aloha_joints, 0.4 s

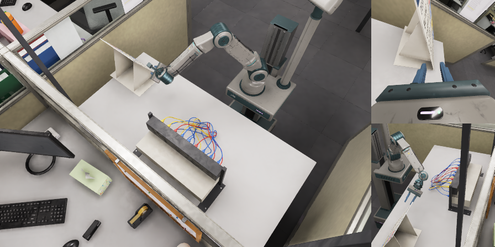R joints 47 34 14 94 -74 63 82, 431 -499 211, -28 -76 -58, -88 -4 48, 35. Torso joints 498. Base. Camera 1088 348 1431, -35 -33 -88, -63 77 -4
[0.824, 0.601, 0.247, 1.633, -1.293, 1.099, 1.423, 0.32, 0.498, 0.000, 0.000, 0.000]

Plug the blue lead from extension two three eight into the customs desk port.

[0.839, 0.674, 0.239, 1.600, -1.330, 1.116, 1.473, 0.32, 0.498, 0.000, 0.000, 0.000]
